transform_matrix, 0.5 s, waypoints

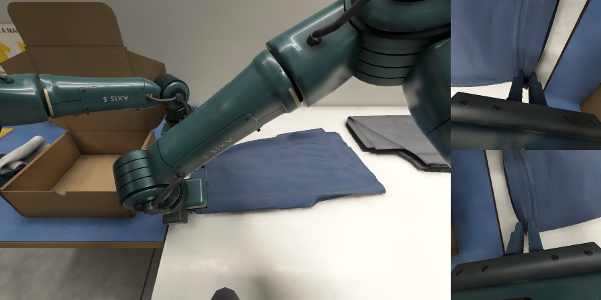R 393 73 817, 47 -15 -87, 1 -98 17, 9. L 552 78 817, 12 -17 -98, 0 99 -17, 11. Base. Head 0 38. Camera 115 0 1186, 79 0 -61, 0 -100 0
right matrix: 0.884 0.010 0.468 0.393 0.089 -0.985 -0.148 0.073 0.459 0.173 -0.871 0.817; gripper: 0.009
left matrix: -0.993 0.005 0.117 0.552 -0.016 0.985 -0.171 0.078 -0.116 -0.172 -0.978 0.817; gripper: 0.011
base: 0.000 0.000 0.000
head: 0.000 0.661

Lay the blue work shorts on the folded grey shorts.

right matrix: 0.885 0.010 0.466 0.393 0.088 -0.985 -0.147 0.070 0.457 0.171 -0.873 0.850; gripper: 0.005
left matrix: -0.993 0.004 0.117 0.550 -0.016 0.986 -0.169 0.076 -0.116 -0.170 -0.979 0.849; gripper: 0.005
head: 0.000 0.664
